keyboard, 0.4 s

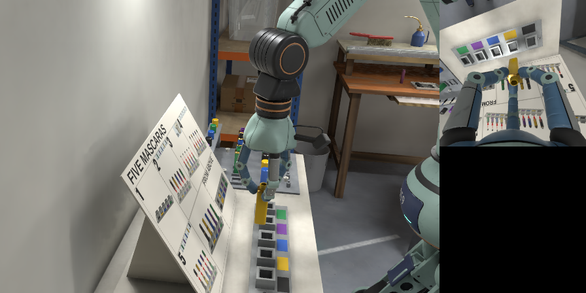R 99 392 694, 0 100 1, -79 0 -61, 20, tips 0 -16 146, 15 10 146, -16 10 146. Base. Camera 559, 2 41 91, 100 -4 0

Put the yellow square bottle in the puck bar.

> d3 f6 s1 x15
